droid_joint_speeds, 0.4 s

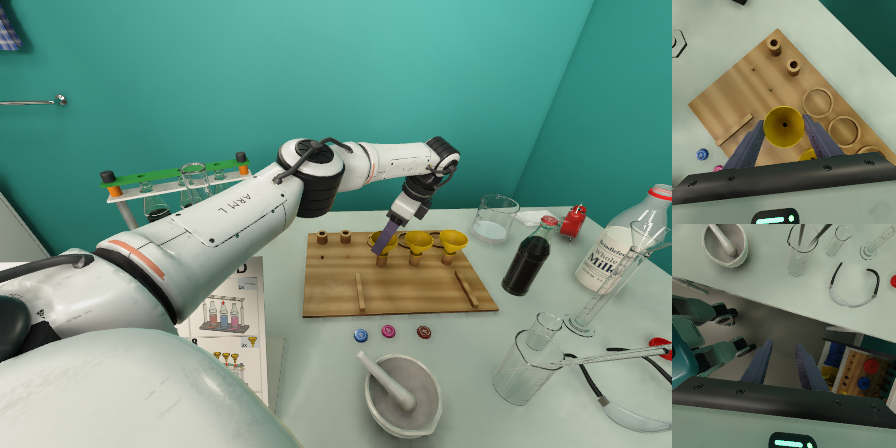R joints 125 58 -113 127 107 -74 11, 377 -190 196, 12 17 -98, 81 -59 0, 42. L joints 91 19 -109 33 -91 90 -62, 623 363 87, -8 33 -94, 97 24 0, 69. Torso joints 397. Base. Head 44 35. Camera 133 61 533, 59 57 -57, 69 -72 0

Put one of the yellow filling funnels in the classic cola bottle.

[0.00, 0.00, 0.00, 0.00, 0.00, 0.00, 0.00, 0.67, 0.10, 0.02, 0.01, 0.05, 0.01, 0.09, 0.00, 0.48, 0.000, 0.000, 0.000, 0.000, 0.00, 0.00]
